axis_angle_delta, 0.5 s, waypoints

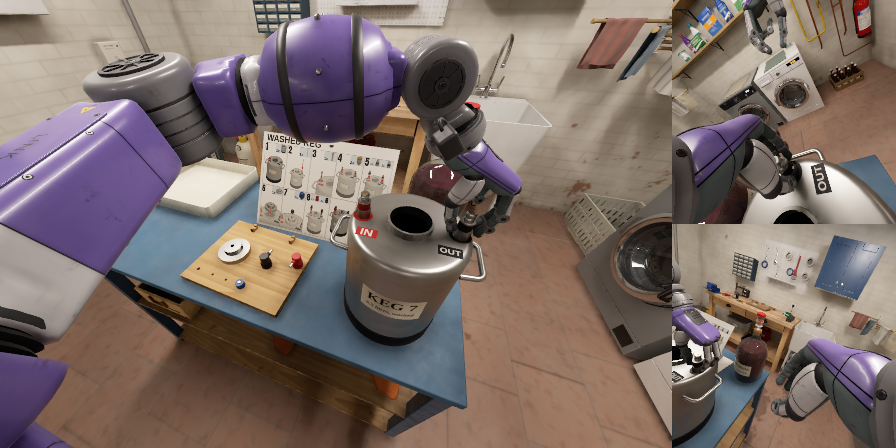R 435 -314 392, 17 32 -93, 97 10 21, 20, tips 15 29 125, 24 64 125, 6 64 125, -10 40 66. L 485 -84 285, 0 1 -100, -28 96 0, 22, tips 15 -29 124, 24 -66 125, 6 -66 124, -10 -44 56. Base. Head 18 43. Camera 175 27 526, 70 23 -68, 32 -95 0

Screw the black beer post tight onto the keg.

right position: 0.0 0.1 0.0; gripper: 2.0; thumb: 0.0 0.0 0.0; index: 0.0 0.0 0.0; middle: 0.0 0.1 0.0; ring: 0.0 0.0 0.0
left position: -0.3 -0.1 0.0; rotation: 0.00 0.00 1.00 56.7; gripper: 2.4; thumb: 0.1 0.2 0.0; middle: 0.0 0.1 0.0; ring: 0.0 0.1 0.1
base: -0.1 0.0 0.0
